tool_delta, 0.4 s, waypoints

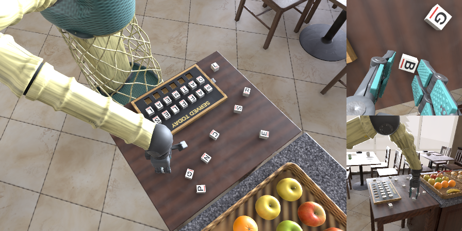R -72 841 246, 0 100 1, -1 1 -100, 41. Base. Camera 1768, -4 89 46, 100 4 0

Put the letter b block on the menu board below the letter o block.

R502506506499501501500 B500500500
